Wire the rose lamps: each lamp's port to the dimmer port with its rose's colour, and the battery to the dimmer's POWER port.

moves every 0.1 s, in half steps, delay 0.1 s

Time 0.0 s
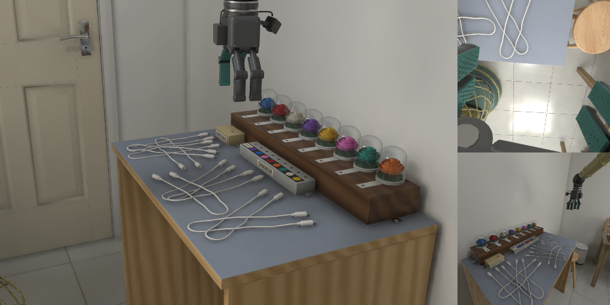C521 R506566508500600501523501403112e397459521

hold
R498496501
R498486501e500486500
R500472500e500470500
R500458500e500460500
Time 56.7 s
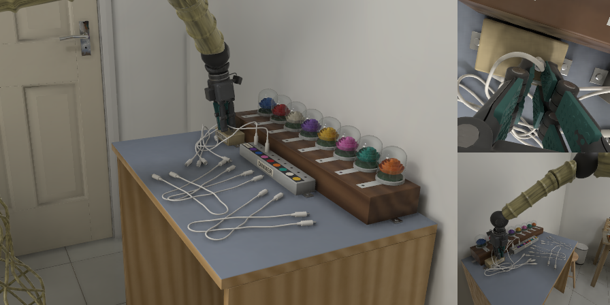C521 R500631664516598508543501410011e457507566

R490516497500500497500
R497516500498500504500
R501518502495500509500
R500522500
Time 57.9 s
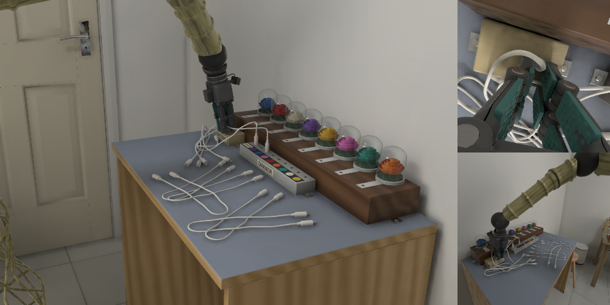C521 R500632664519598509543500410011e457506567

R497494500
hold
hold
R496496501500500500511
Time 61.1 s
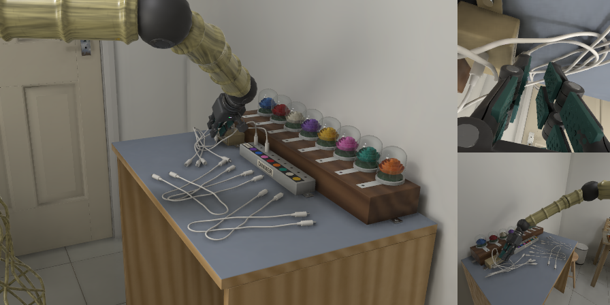C521 R493632658469570564410500457019e469533525

R500526500
R500532500
R500528500
R500518500500500500481
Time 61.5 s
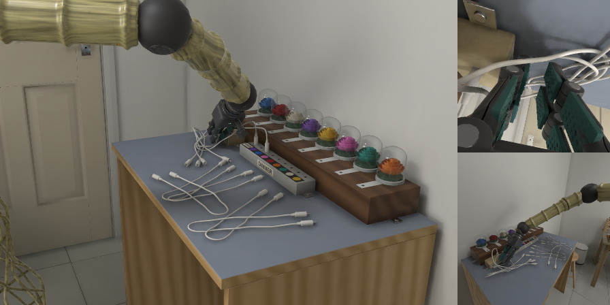C521 R493637658469570564410500457019e468537526

R500506500
hold
hold
R503500488
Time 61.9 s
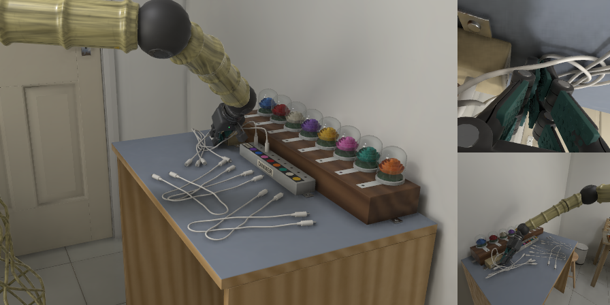C521 R493639658469570564410500457002e468538526

R506494462e503494465
R507494447e503494452
R507500447e501496456
R504504464500500500524e501500472
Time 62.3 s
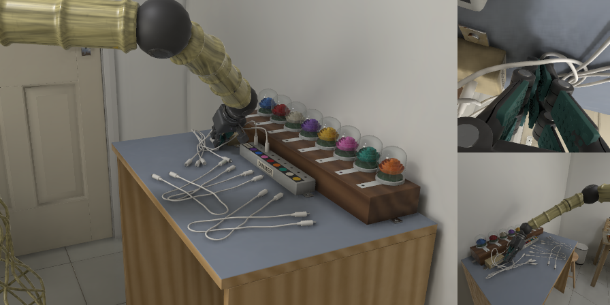C521 R494639651470570564410500457002e469537520

R502504486e500504487
R499502498
hold
hold
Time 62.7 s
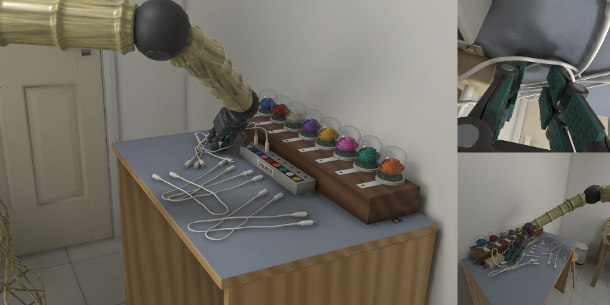C521 R494639646470570565410500457026e469537515

hold
R500494500
R500482500
R496456508500500500540
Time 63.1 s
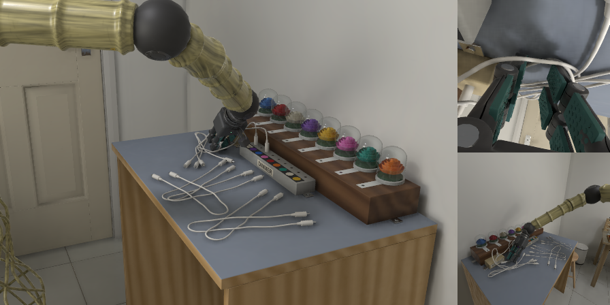C521 R494639646470570564410500457026e469537515

R490424523500504500540
R487420535499508498540e499434511
R484444541497512500540
R488472530498512501519
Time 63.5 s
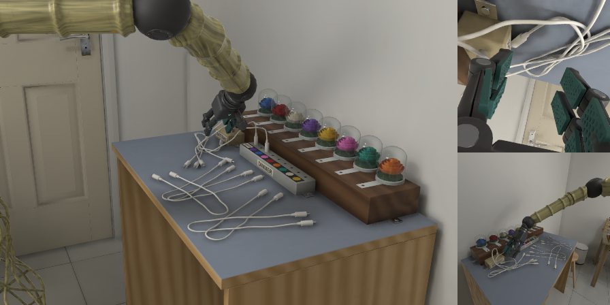C521 R493625650472570565408501460067e469526516

R495490514
hold
hold
R500500500
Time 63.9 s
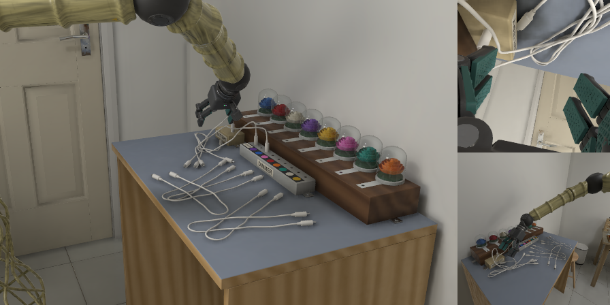C521 R491622654475571566406500465086e468522519

hold
hold
R500500500500500500460
R500500500500500500460
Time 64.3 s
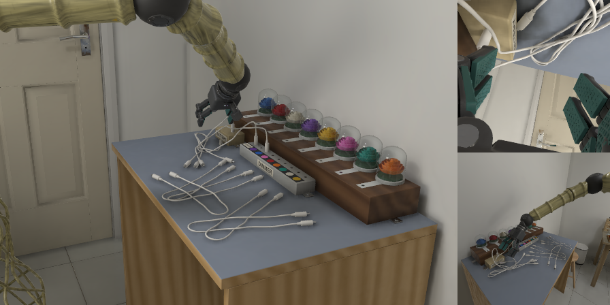C521 R491622654475571566406500465086e468522519

R498500501500500500460
R498500501500500500460
R500500500500500500470
hold
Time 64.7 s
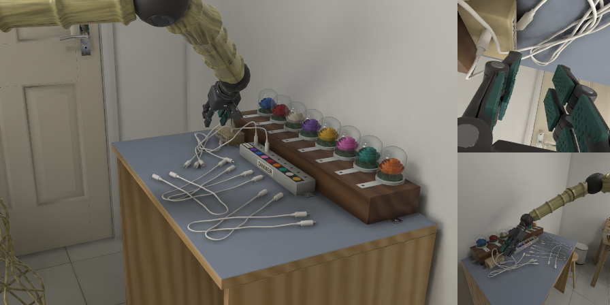C521 R491622654475571566406500465033e468522519

hold
hold
R500502500
R512522496506506501500
R523544490510510503500
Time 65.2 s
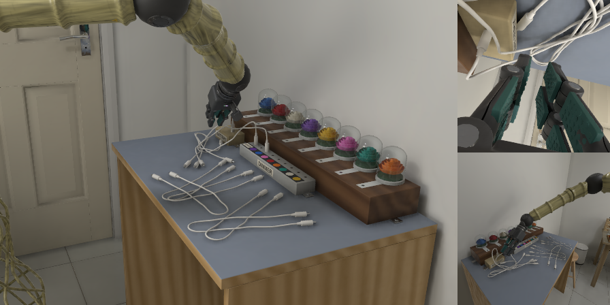C521 R491622654475571566406500465018e468522519

R523552490507510502500
R515548493504506502500
R503542500503504500500
R500538500e500538500
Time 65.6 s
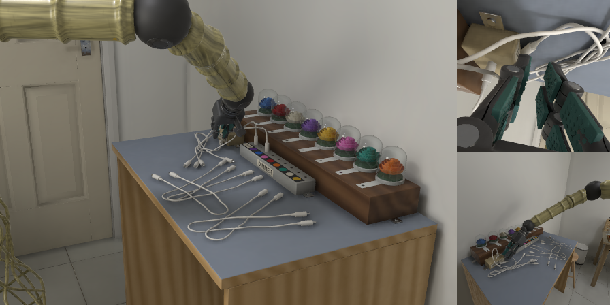C521 R495632653478567571404500471018e469533516

R500530500e499530498
R500524500500500500482
R498512501
R498504501
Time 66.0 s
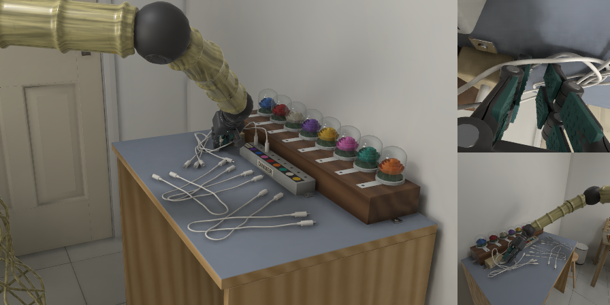C521 R496639652479566572404500472016e468539516

hold
R499502498500504500500
R497500490501524502500
R494498479504546502500
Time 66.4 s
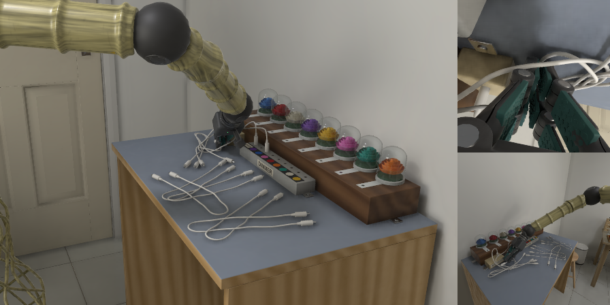C521 R496639652480566572404500473003e468539516

R495498474506558501500
R499498476504560499500
R502498480503554500500
R503500485503544500524
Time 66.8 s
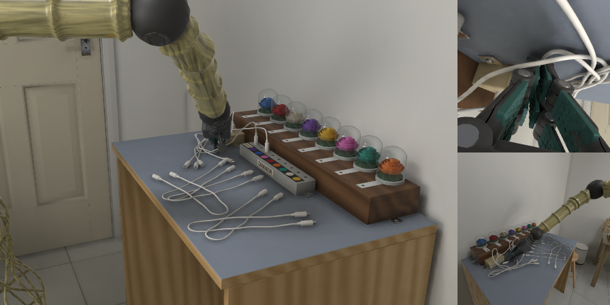C521 R495639648505564577400500506003e468528513

R502500493502524499500
R500500497
hold
R500500500500504500505
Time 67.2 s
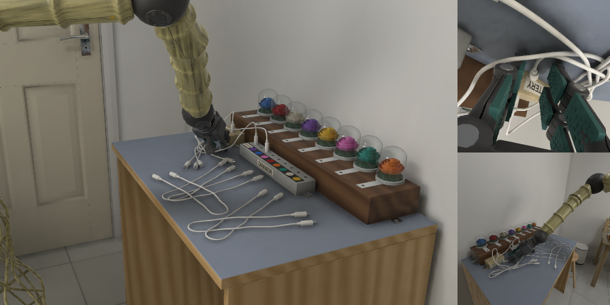C521 R495639646524562574405500532027e468522516

R500500500502524499500e498478530
R500500500506544498500
R498500501508552497500e498488555
R499500498506548495500
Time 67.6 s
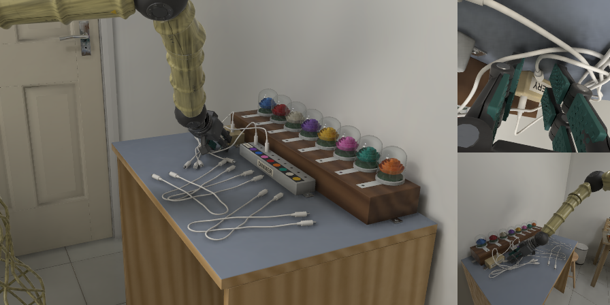C521 R496639646537560571412499547032e468519521

R497500500503530495500
hold
R498500501500502500500
R500500500
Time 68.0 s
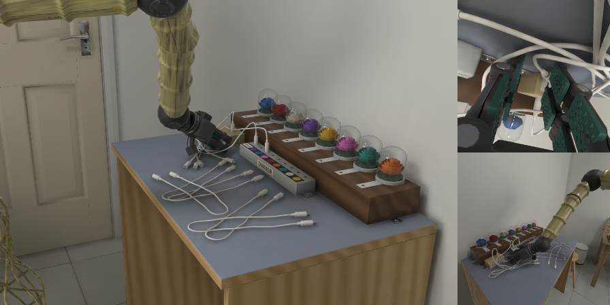C521 R495639645554557562425500566032e468519528

R501500502500496500493
R503500508498472501500
R507502515497446502500
R508502514497438502500
